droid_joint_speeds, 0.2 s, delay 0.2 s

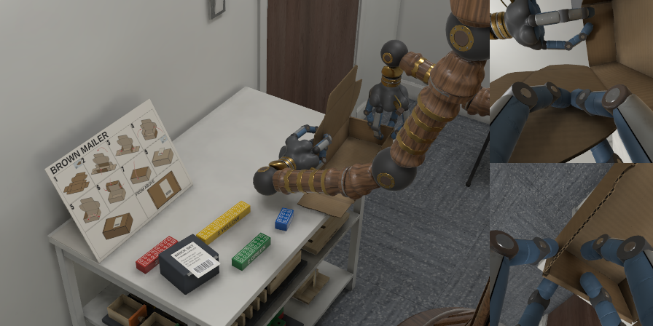R joints -14 6 7 96 -1 -101 -4, 575 -171 79, 0 0 -100, 98 20 0, 45, tips 0 -34 179, 29 0 179, 0 30 179, -36 -1 179. L joints 1 14 16 54 82 -94 -76, 629 67 132, 17 -98 -4, -60 -7 -80, 6, tips 0 10 177, 12 0 175, -1 -15 176, -14 -1 176. Torso joints 548. Base. Camera -609 1475 1445, 60 -53 -60, -67 -75 -1

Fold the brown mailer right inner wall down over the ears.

[0.00, 0.00, 0.00, 0.00, 0.00, 0.00, 0.00, 0.77, 0.000, -0.007, 0.007, 0.000, 0.000, 0.000, 0.000, 0.000, 0.000, 0.000, 0.000, 0.000, 0.00, 0.00, 0.00, 0.00, 0.00, 0.00, 0.00, 1.00, 0.000, 0.000, 0.000, 0.000, 0.000, 0.000, 0.000, 0.000, 0.000, 0.000, 0.000, 0.000, 0.000, 0.000, 0.000, 0.00]
